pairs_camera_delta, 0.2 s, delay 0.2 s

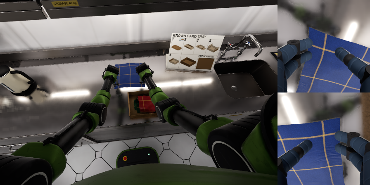R 29 -105 1051, 0 47 88, -4 88 -47, 36, tips 0 -27 145, 12 26 147, -12 26 147. L -194 -89 1042, -1 48 88, -29 -84 46, 36, tips 0 27 145, 12 -26 147, -12 -26 147. Base. Camera 928, 0 -48 -88

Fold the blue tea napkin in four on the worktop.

R: position x=+0 y=+3 z=+5 grip=-1 thumb thumb_x=+0 thumb_y=+0 thumb_z=+0 index index_x=+0 index_y=+0 index_z=+0 middle middle_x=+0 middle_y=+0 middle_z=+0 | L: position x=+0 y=+2 z=+5 rotation rx=+0.1 ry=+0.0 rz=+0.0 grip=-1 thumb thumb_x=+0 thumb_y=+0 thumb_z=+0 index index_x=+0 index_y=+0 index_z=+0 middle middle_x=+0 middle_y=+0 middle_z=+0 | base forward=+0 left=+0 turn_left=+0.0
